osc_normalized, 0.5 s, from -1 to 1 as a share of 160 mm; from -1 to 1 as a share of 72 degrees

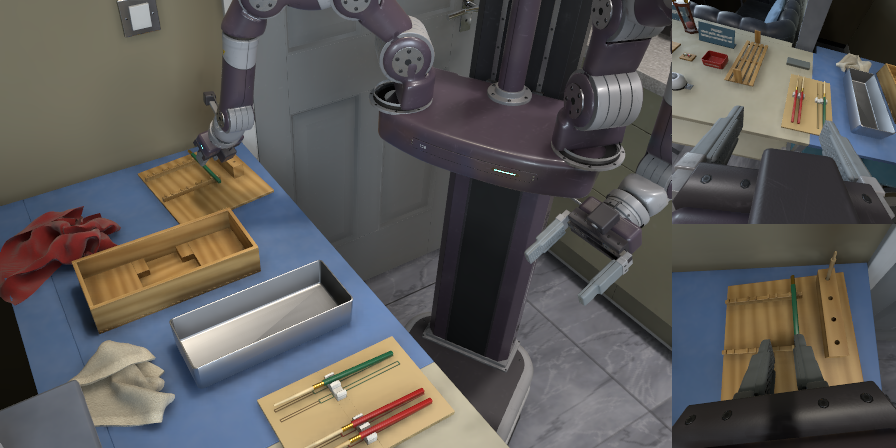R 206 -605 98, -20 -61 -77, -95 31 0, 26. L 383 230 276, 79 -40 -47, -44 -90 2, 94. Base. Camera 1156 295 971, -66 -38 -65, -50 86 0

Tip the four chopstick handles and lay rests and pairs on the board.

[-0.277, -0.469, -0.125, 0.007, 0.002, -0.055, 0.45, -0.001, -0.002, 0.001, 0.000, 0.000, 0.000, -1.00, 0.000, 0.000, 0.000]
